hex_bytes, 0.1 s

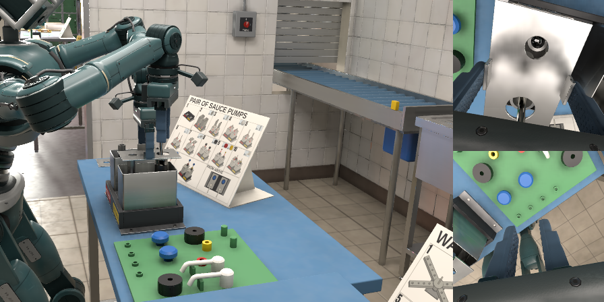R -128 306 1157, 0 100 1, -9 1 -100, 26. L -202 414 1406, 1 100 -1, -33 2 94, 91. Base. Camera 623, 1 28 96, 100 -4 0

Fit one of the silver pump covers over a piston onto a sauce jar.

800800800800800800C4280080080080080080045D800800800
